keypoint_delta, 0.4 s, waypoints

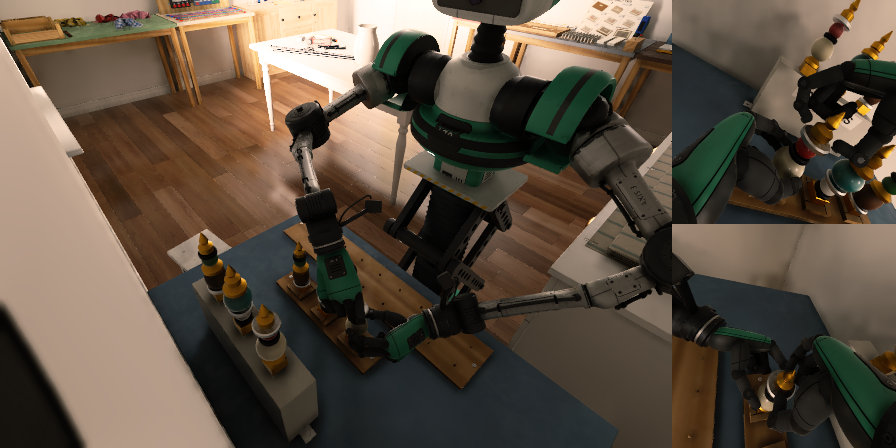R 47 572 404, 25 97 2, 16 -2 -99, 20, tips 17 22 106, 17 72 108, 7 43 74, -10 39 65, -22 39 59. L 50 628 399, -82 33 46, 49 -1 87, 39, tips 15 -16 125, 24 -70 126, 7 -70 125, -10 -43 56, -22 -42 51. Base. Camera 702, 0 66 76, 100 -1 0

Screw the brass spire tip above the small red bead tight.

R505499483471500525515499536t500500500i501500500m500500499r500501500l500500500 L500500500493500487508499513t502468492i498513497m499516494r500500500l500500500 B500500500
